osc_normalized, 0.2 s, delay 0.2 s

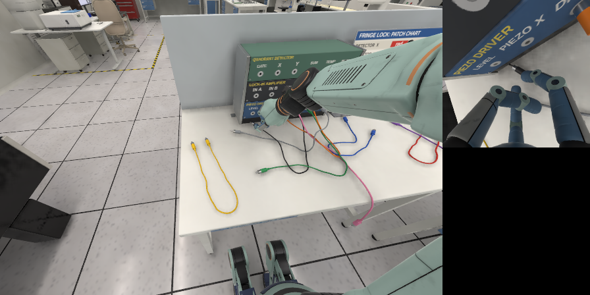R 532 -20 903, 57 16 -80, -70 -41 -58, 27, tips 0 29 108, 15 9 146, -15 9 146. Base. Head -9 49. Camera 96 198 1276, 65 -10 -75, -15 -99 0

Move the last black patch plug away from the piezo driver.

[0.015, 0.000, -0.068, 0.000, 0.000, 0.000, 0.63, 0.000, 0.000, 0.000, 0.000, 0.000, 0.000, 0.000, 0.000, 0.000, 0.000, 0.000, 0.000, 0.000, 0.000]
